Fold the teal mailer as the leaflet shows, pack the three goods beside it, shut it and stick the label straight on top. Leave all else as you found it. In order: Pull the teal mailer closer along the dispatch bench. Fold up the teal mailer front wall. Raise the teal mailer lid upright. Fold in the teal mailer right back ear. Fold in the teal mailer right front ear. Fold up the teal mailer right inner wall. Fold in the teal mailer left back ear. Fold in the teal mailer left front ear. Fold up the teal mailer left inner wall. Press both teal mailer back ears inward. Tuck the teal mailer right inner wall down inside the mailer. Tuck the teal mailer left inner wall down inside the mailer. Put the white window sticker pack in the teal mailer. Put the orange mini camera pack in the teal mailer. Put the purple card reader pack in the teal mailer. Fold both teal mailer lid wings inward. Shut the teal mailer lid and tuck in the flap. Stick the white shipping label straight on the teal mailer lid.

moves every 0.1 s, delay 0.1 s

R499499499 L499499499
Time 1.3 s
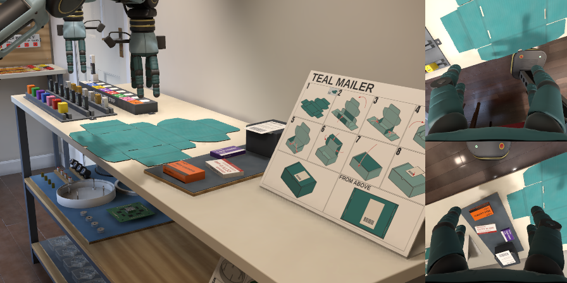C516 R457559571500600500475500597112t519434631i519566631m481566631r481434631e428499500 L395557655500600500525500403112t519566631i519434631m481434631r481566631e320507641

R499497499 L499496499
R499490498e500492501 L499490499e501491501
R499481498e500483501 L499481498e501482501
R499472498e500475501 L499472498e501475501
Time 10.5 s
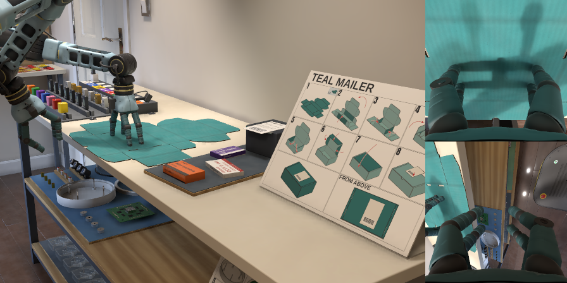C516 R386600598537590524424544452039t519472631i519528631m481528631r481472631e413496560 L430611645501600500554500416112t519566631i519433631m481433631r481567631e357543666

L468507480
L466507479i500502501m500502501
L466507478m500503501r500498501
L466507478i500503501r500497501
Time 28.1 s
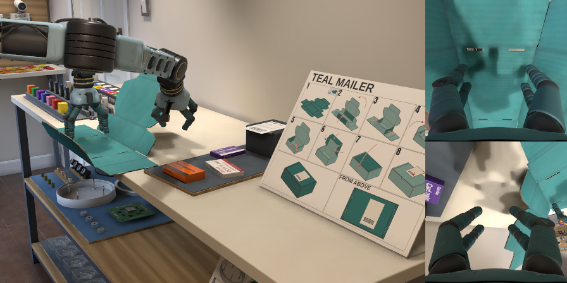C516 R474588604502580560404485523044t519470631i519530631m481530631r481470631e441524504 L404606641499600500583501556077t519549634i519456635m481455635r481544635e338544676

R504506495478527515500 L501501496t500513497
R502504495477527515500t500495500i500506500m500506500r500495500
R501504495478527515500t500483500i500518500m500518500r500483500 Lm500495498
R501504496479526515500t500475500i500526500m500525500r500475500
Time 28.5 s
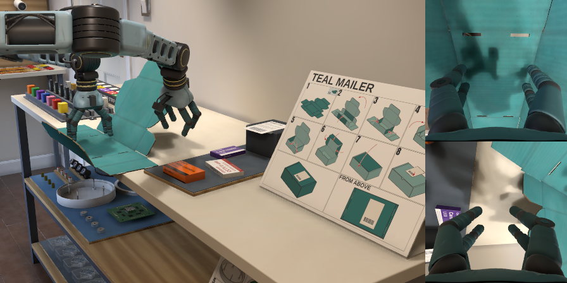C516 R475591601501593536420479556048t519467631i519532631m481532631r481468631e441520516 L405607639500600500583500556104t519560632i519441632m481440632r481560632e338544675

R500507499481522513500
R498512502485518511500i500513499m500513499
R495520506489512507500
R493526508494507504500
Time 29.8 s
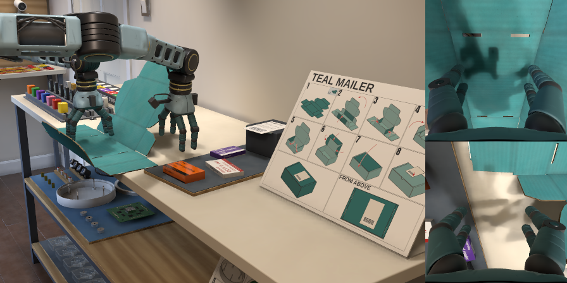C516 R474600603491599513444484582096t519444631i519556631m481556631r481445631e437526534 L405607639500600500583500556105t519561631i519439631m481439631r481561631e338545675

R496503499 L503514496
R494506500500501500500 L501513497
R493508501 L500511499
R490508500t500497500i500503500m500503500r500497500 L499509499
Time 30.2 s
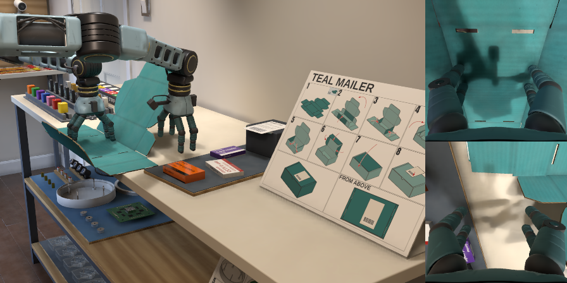C516 R473602603491599513445484582096t519444631i519556631m481556631r481445631e438526534 L406611638500600500583500556106t519561631i519439631m481439631r481561631e339546674

R478506490499500499500 L499509499500501500500
R465504480t500495500i500505500m500505500r500495500
R451502476500500500500i500504500r500496500
R441502481503500502500t500495500i500507500m500505500r500494500
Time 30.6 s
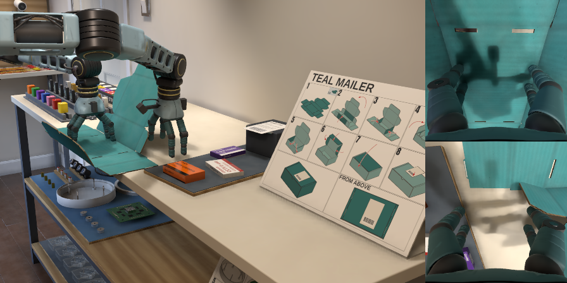C516 R463603599493599513445485582105t519439631i519560631m481561631r481440631e440523525 L406611638500600500583500556106t519561631i519439631m481439631r481561631e340546674

R437502497505500504500r500496500
R439502513505499505500t500496500i500508499m500504500r500496500
R452501522504499505500m500503500
R468499520i500506498 Lr500499500
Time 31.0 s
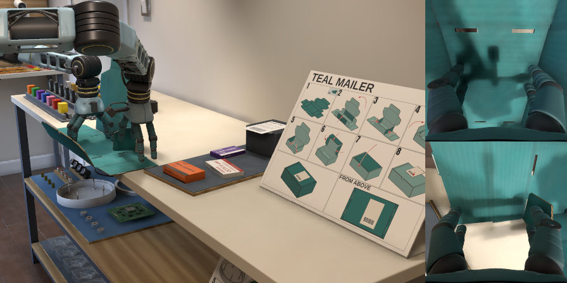C516 R443604600489598518446479581112t519435631i519567631m481562632r481435631e441520520 L406611638500600500583500556106t519561631i519439631m481439631r481561631e340546674

R489496496i500501500m500505499r500499500
R504492468i500498501m500504499e503489470
R512490446500500500500i500497501m500504499
R508489438499500500500m500502499 Lt499500500
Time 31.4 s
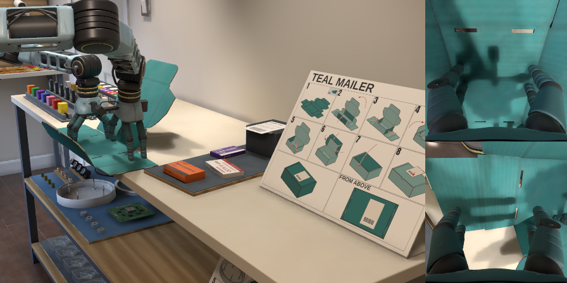C516 R441602594488597519446477581112t519434631i519568631m481567631r481434631e442518513 L407611638500600500583500556106t519561631i519439631m481438631r481561631e340546674

R496491438m500500499
R484493440m500499500 Lm500501501
R473496443
R466499447499500500500
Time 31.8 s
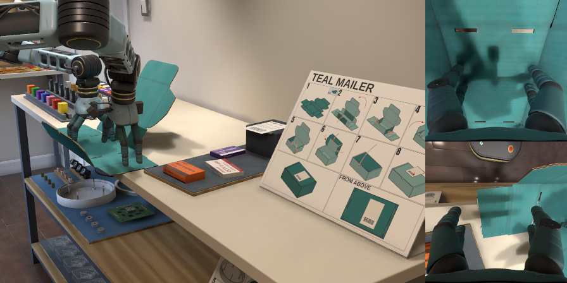C516 R437599573488597519446478581112t519434631i519566631m481567631r481434631e439515493 L407611638500600500583500556106t519561631i519439631m481438631r481561631e340546674

R458504455e485507456
R452509466e488512469
R450514485498500500500e497519490
R458516505e507518512
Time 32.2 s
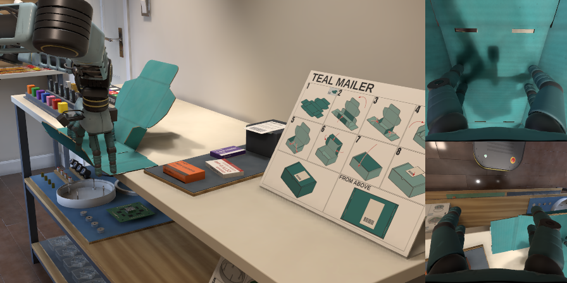C516 R422602560489598518446479581112t519434631i519566631m481567631r481434631e435518481 L406611638500600500583500556106t519561631i519439631m481439631r481561631e340546674

R490513525e512514530 Lr500499501
R522508538e514506537 Lm500502500
R538503548e513503543
R533500556e512502550
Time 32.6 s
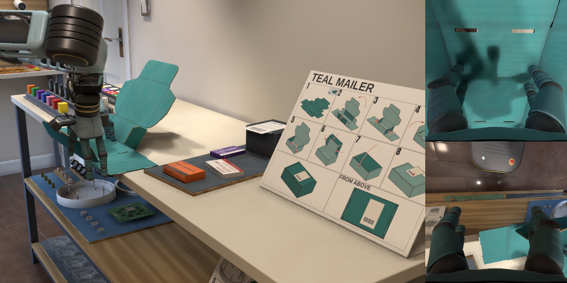C516 R424605571489598517446480581112t519434631i519566631m481566631r481434631e439521492 L406611638500600500583500556106t518561631i519439631m481439631r481561631e340546674

R516499563e509502560
R501499565
R492499551
R491499531
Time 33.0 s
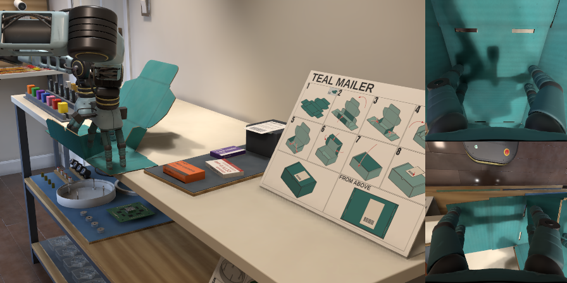C516 R427605592488598517445480581112t519434631i519563633m481566631r481434631e442523512 L406611638500600500583500556106t518561631i519439631m481439631r481561631e340546674

R503498498502502501500i500504498 Lm500502501
R516496472504504503500i500504498
R526496453504505505500i500504498 Li500501500
R527497447504506505500 L499509499
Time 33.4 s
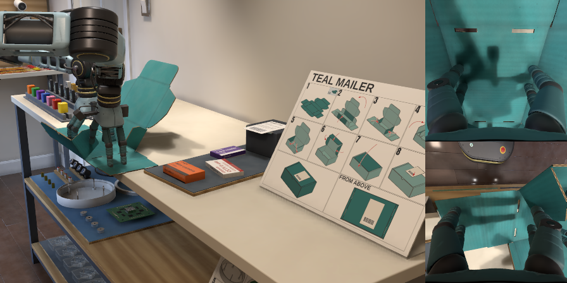C516 R430604587487597520449476583112t519434631i519566631m481566631r481434631e442523504 L406611638500600500583500556106t518561631i519439631m481439631r481561631e340546674

R524500445504506505500i500501500 Li500501501
R520503444504506505500i500499501 Lm500502501
R515507442504506505500e479502443
R511510442504506505500
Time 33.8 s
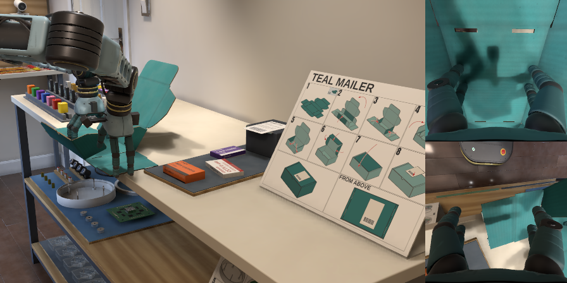C516 R438605568482595527457468584112t519434631i519567631m481566631r481434631e436524483 L406611638500600500583500556106t518561631i519439631m481439631r481561631e340546674

R509515447504505506500
R507521454505505507500
R507529465506505507500 Lt500500501
R506534475507505507500
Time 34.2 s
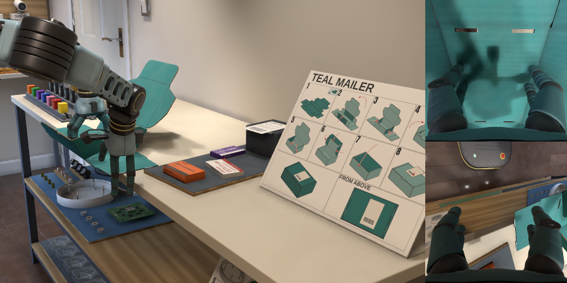C516 R440611551477591534465460584112t519434631i519566631m481566631r481434631e428526469 L406611638500600500583500556106t518561631i519439631m481439631r481561631e340546674

R504526485505503505500 Lm500502501
R502514493 Lr500498500
Li500502501m500503501r500498501
R500501501500500500500 Lt500496501i500507502m500508502r500493502
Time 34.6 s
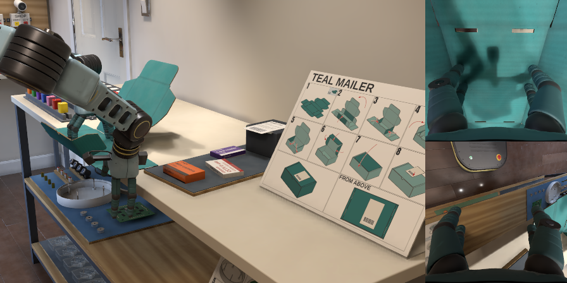C516 R441618547474588539469454583112t519434631i519566631m481566631r481434631e427529468 L406611638500600500583500556106t519561632i519439631m481439631r481561631e340546674

Lt500493502i500513503m500513503r500487503
hold
R500502501
R499512504 Lr500489502
R498523508 L499509500500500500500
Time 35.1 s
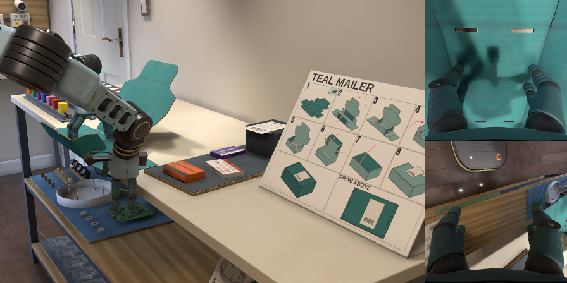C516 R441619548474588539469454583112t519434631i519566631m481566631r481434631e427529468 L406611638500600500583500556105t519561632i519440632m481440631r481559632e340546674

R491524517500500501500 Lt500494501i500511502m500511502r500490502
R486514524 Li500510502m500510502r500491502
R486493522 Lt500495501r500492502
R490475515 Lt500496501i500508502m500508502r500494502
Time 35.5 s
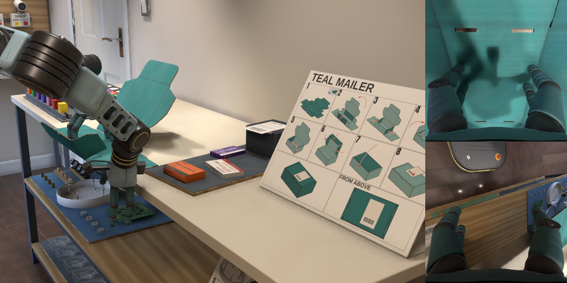C516 R438624554473588539469454583112t519434631i519566631m481566631r481434631e431532474 L407611638500600500583500556104t519560632i519440631m481440631r481559632e340546674

R497464511500498499500 Lt500498500i500506501m500506501r500496501
R503460512501496498500e501484499 Li500504501m500504501r500497501
R510457521501491495500e506484507 Lt500499500i500503501m500503501r500498501
R516455530500488493500e512484518 L499509500i500502501m500502501r500499500
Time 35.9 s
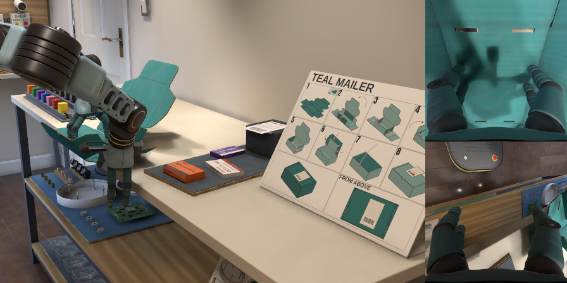C516 R438611558474589539465454582112t519434631i519566631m481565631r481434631e431527473 L406611638500600500583500556104t519560631i519440631m481440631r481559631e340546674

R516455538499487492500e516485527
R516456544498489492500 Li500501501m500501501
R515458550498492493500 Lt499500501r500500501
R508464551497496496500i500501499
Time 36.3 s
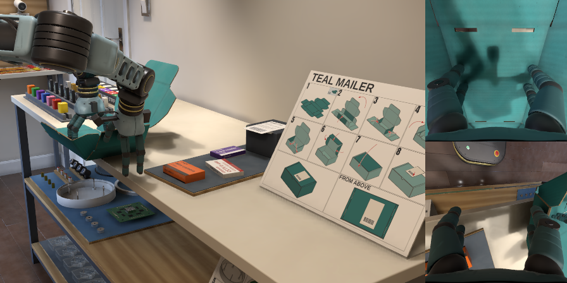C516 R444596572477592533450460577112t519434631i519565632m481566631r481433631e437522484 L407611638500600500583500556105t519560631i519439631m481439631r481560631e340546674

R496470549 Lt499500500
R485477544499500498500i500502499
R478487539i500502499 Lt500497500i500505501m500505501r500496501
R477494535 Lm500504501
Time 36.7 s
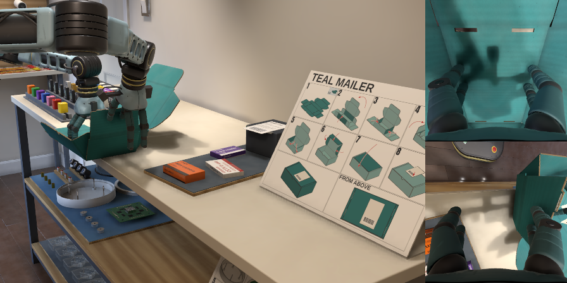C516 R441588587479593531448463577112t519434631i519565631m481565631r481433631e440518497 L407611638500600500583500556105t519560631i519439631m481440631r481560632e340546674

R478500531i500502499 Lt500499501i500503501m500503501r500497501
R480503529i500502499 Lr500498501
R482506526 Li500502501m500502501
R483510524e501501526 Lr500499500
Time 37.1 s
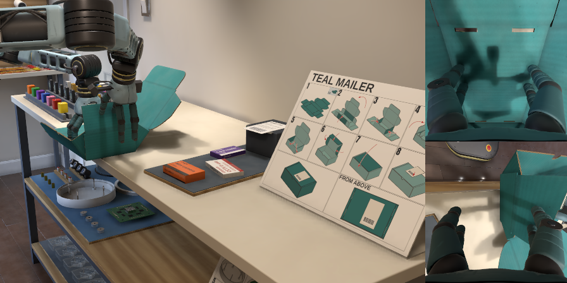C516 R434588597479593531448463577112t519434631i519566631m481566631r481433631e442518507 L407611638500600500583500556104t519560632i519439631m481440631r481560632e340546674

R485515521 Lt500499500
R488517518 Li500503501m500503501r500498501
R495506508497500498500
R501491499494500496500i500500501 Lm500502501r500498501
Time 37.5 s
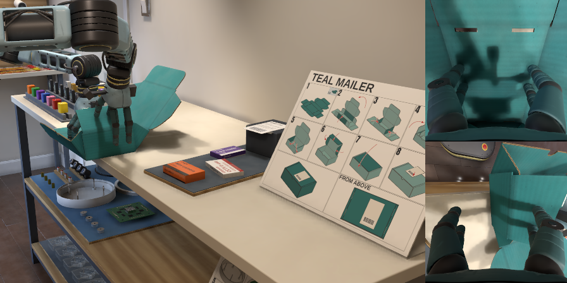C516 R430592603479593531448463577112t519434631i519568630m481567631r481433631e442519514 L407611638500600500583500556105t519560631i519439631m481440631r481560631e340546674

R506479492492500495500i500499501m500499501 Li500502500r500499500
R508473489491500494500
R511467484489500493500 Lm500501500
R513461480487500491500 Li500501501
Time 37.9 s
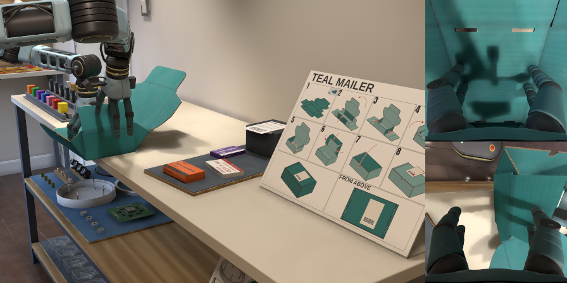C516 R432584600486597521446474580112t519434631i519566631m481566631r481433631e441512514 L407611638500600500583500556104t519560631i519439631m481439631r481560631e340546674

R512459482486500491500
R506461491487500491500 Lt499500500
R492471513489500493500
R477483535491500495500 L499506502500498500500t500497500i500506501m500507501r500494501
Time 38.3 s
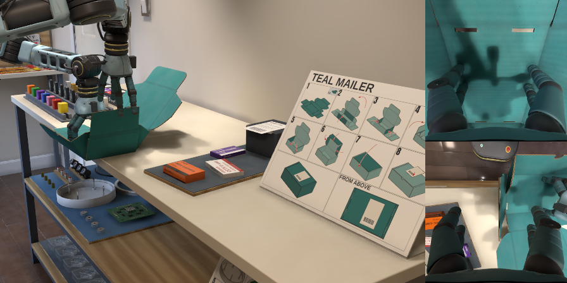C516 R435571596496600507444491583112t519434631i519566631m481566632r481433631e439503517 L407611638500600500583500556105t519560631i519439631m481439631r481560631e340546674

R467495550494500497500 L502490514498488500500t500487502i500521503m500522503r500479503
R463504554496500497500 L505472529497476500500t500475502i500539501m500539501r500462501
R464515550497500498500 L506455540497467500500t500470501i500547497m500546497r500454497
R466526544 L502448543497464500500t500508498i500488497m500488497r500512497
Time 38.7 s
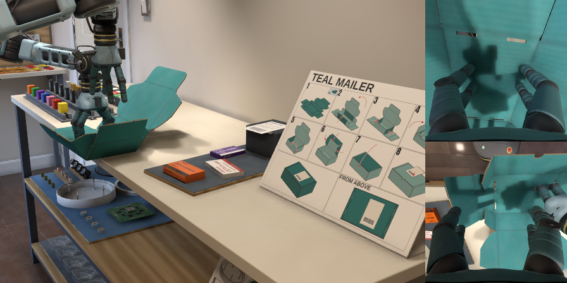C516 R424572613499600500444500583112t519434631i519566631m481566632r481433631e433503538 L408604646500600498569502573052t519538633i519471633m481471633r481530633e337543676

R472538535500500499500 L493452546497464500500t500518498m500473498
R481538524 L488464542497469501500r500531499
R491526512 L490480528498481501500i500485498
hold
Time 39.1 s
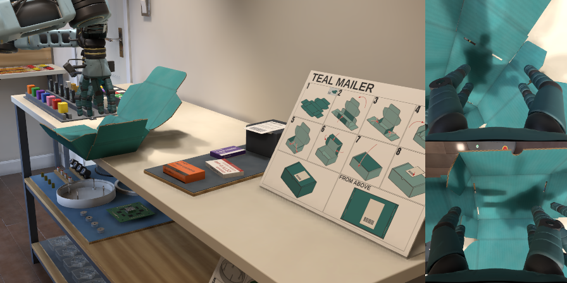C516 R416583624500600499444501583112t519434631i519566631m481566632r481433631e427510550 L406591660501600494538505592094t519556631i519446631m481446631r481554632e330538680

hold
hold
hold
hold
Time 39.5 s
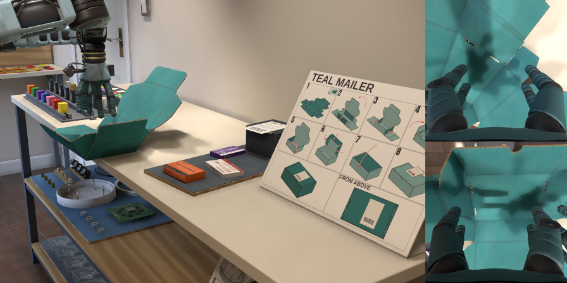C516 R416584624500600500444500583112t519434631i519566631m481566632r481433631e428510550 L406590661501600494537505593096t519556631i519444631m481444631r481555631e330538680

R498503499 L497497504500497500500
R497509499 L494495510500493500500
R497526500 L484489528499483500500
R497542500 L473486544497474500500
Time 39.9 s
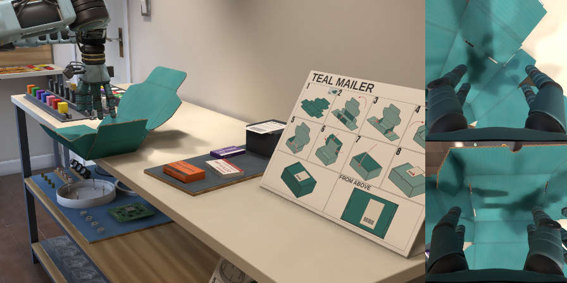C516 R416587624500600500444500583112t519434631i519566631m481566632r481433631e427511551 L404589665501600494529506595096t519556631i519444631m481444631r481555631e327537680

R498554500 L472486557496467500500
R498555499 L477491560496465500500
R499539498 L490496559497464501500
R500520498 L501502556497464501500
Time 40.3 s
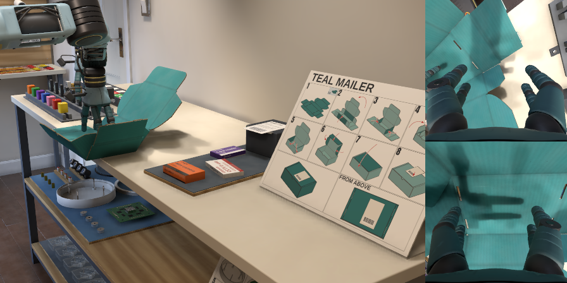C516 R415605624500600499444501583112t519434631i519566631m481566632r481433631e426521554 L396585685505599489490511599096t519556631i519444631m481444631r481555631e317533682

L512508551497466501500
L518514544497469501500
L524522532498475500500
L527529520499481500500
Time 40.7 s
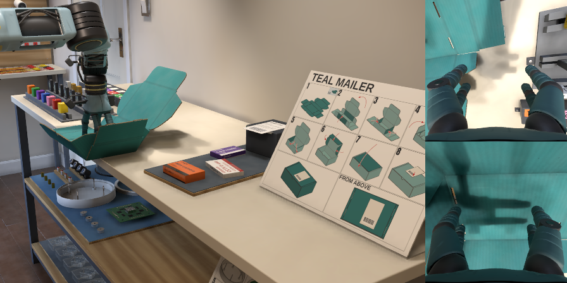C516 R415606624500600500444500583112t519434631i519566631m481566632r481433631e426522554 L401590701507599487454515587096t519556631i519444631m481444631r481556631e325535681

L525535506500489500500
L520536496500494500500
L512527492
L506514494
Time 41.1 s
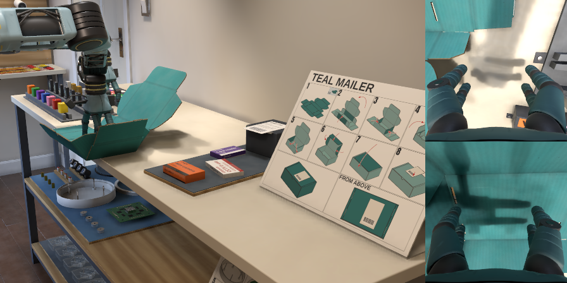C516 R415606624500600500444500583112t519434631i519566631m481566632r481433631e426522554 L408601703508599486445516582096t519556631i519444631m481444631r481555631e334540678

hold
hold
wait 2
R500500498
R501500498
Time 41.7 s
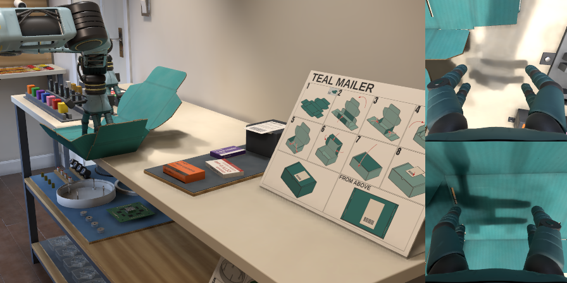C516 R415606624500600500444500583112t519434631i519566631m481566632r481433631e426522554 L409602702509599487445516582096t519556631i519444631m481444631r481555631e334540678

hold
R501500498
hold
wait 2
R499506499
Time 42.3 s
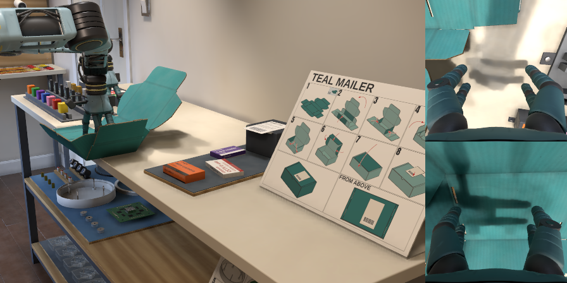C516 R416607624500600500444500583112t519434631i519566631m481566632r481433631e426522554 L409602702509599487445516582096t519556631i519444631m481444631r481555631e334540678

R499512500 L499499498
R499515500 L500502495
R499514500 L500506492
R499511499501499499500 L501509490
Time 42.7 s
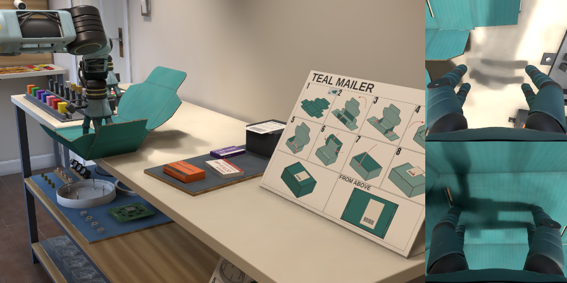C516 R416611624500600499444500583112t519434631i519566631m481566631r481433631e425524555 L409603701509599487445516582096t519556631i519444631m481444631r481555631e334541678

R499510499 L498508488t500503500i500497500m500497500r500503500
R499510498i500499500r500501500 L485503482501500500500
Rm500500499 L470499474501500501500t500505500i500495500m500495500r500505500
Rr500502500 L461497462500500500500i500496500m500496500r500504500
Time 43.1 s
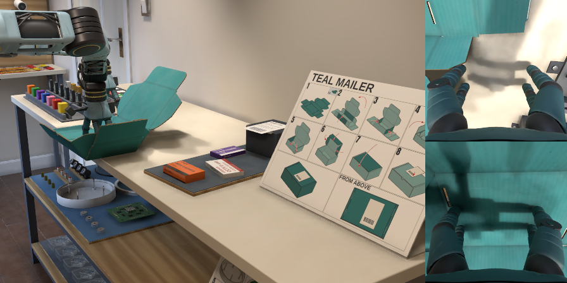C516 R415611625501600501444500583112t519433631i519567631m481566631r481432630e425525555 L405605696509599488444515582102t519560631i519441631m481441631r481559631e328541679

L462498452497500499500t500505500i500493500m500495500r500506500
R500509498r500503501 L475499442495500497500t500503500i500494499r500504500
Rt500502501 L490498439493500497500t500504500i500493499m500496500r500504500
Rr500504502 L504498447494501497500i500494499m500497500
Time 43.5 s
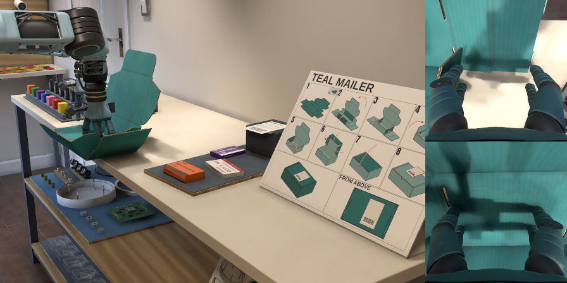C516 R415611625500600500444500583112t519433631i519567630m481566630r481432630e425525555 L395604678512598485445519581112t519565631i519436631m481436631r481564631e314539680

Rt500503501i500498501m500499501 L508497463i500494499
L491496490i500499500m500495499r500501500
Rr500504502 L469493514i500502501m500495499
Rr500504502 L449491527500500501500m500496499
